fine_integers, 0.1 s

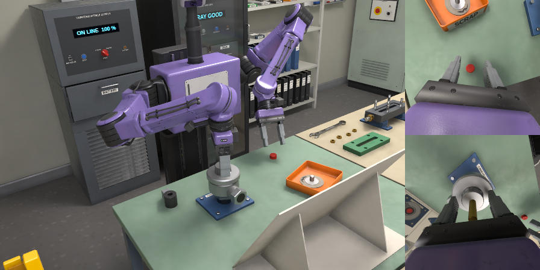R 515 -203 133, 0 0 -100, -90 43 0, 70. L 409 97 68, 52 -22 -83, -40 -92 0, 52. Camera 1247 -690 666, -78 45 -44, 53 85 -7
51533,-20308,13330,16761,-26559,-28,6958,40887,9680,6788,28352,-5951,8726,5228

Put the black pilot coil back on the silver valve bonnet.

51549,-20309,14115,16728,-26574,-62,6958,40887,9681,6796,28351,-5947,8729,5228
